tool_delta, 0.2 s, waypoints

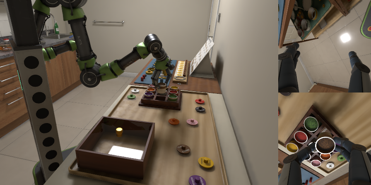R 125 382 994, 0 100 0, -81 0 -59, 42, tips 0 -29 144, 12 30 146, -12 30 146. L -351 454 1437, 47 82 32, -68 57 -46, 126, tips 0 75 145, 12 -74 147, -12 -74 147. Base. Camera 510, 0 40 92, 100 -1 0

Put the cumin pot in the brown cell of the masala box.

R499499514501500500486t500515496i500486497m500487497 L500500499500500500500 B500500500
